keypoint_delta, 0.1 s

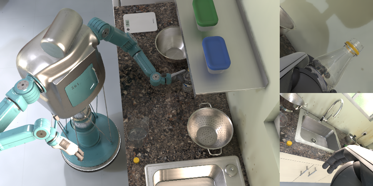R -317 1473 537, 0 100 0, 88 0 -48, 56, tips 15 11 124, 24 82 125, 6 82 125. L 296 1634 1024, 82 -2 -58, -58 -4 -81, 22, tips 16 -32 122, 21 -77 124, 4 -63 123. Camera 2658, -1 86 50, 100 1 0

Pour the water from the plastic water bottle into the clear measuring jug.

R500500500504500498497500502t500500500i500500500m500500500 L500500500508500512491499487t501483495i500506500m500504499
